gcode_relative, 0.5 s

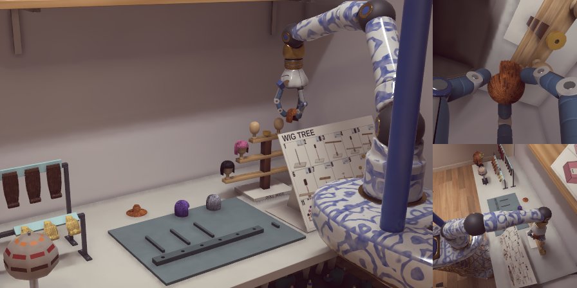R 585 -156 288, 1 -8 -100, 99 -16 2, 41, tips 0 -27 146, 25 14 146, -25 14 146. Base. Camera -735 1090 747, 78 -55 -30, -58 -82 1

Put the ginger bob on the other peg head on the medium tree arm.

G91 G1 X32.6 Y-35.5 Z-30.3 A-1.4 B-0.8 C-18.7 S25.8
